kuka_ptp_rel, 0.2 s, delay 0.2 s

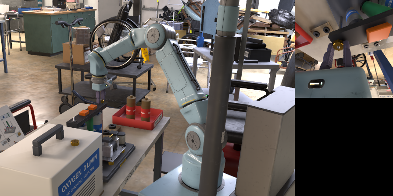R joints 15 36 21 86 -34 71 -23, 622 -17 241, 0 0 -100, -21 98 0, 24. Torso joints 501. Base. Camera -420 925 735, 59 -74 -32, -77 -64 4

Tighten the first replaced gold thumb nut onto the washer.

PTP_REL {A1 -1.62, A2 0.09, A3 -2.71, A4 -0.70, A5 1.68, A6 0.27, A7 9.33}
GRIP(0.0)
